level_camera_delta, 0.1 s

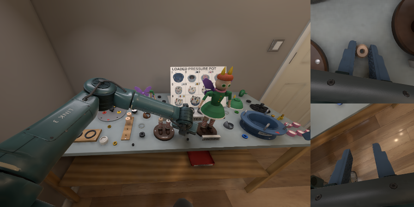R 502 260 212, 6 95 30, 98 1 -22, 35. L 163 434 398, 25 86 45, 88 -1 -47, 22. Base. Camera 1200, 0 54 84, 100 0 0

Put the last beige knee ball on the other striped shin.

L500498500500501500479 B500500500
